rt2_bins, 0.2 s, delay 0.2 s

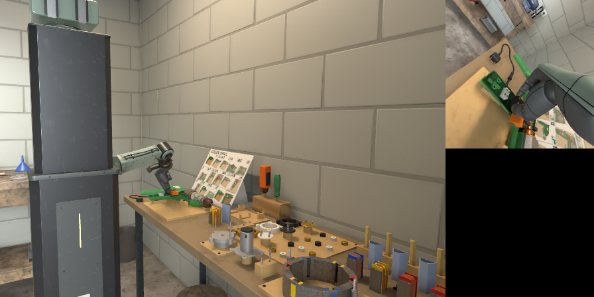R 264 -488 75, 4 -35 -93, 100 -4 5, 10, tips 20 35 148, 21 75 150, 8 54 76, -14 52 68. Base. Camera -1209 154 431, 83 -56 -9, -56 -83 1

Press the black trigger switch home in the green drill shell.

0 128 128 126 128 128 128 255 128 128 128 128 128 128 128 128 128 128 128 128 128 128 128
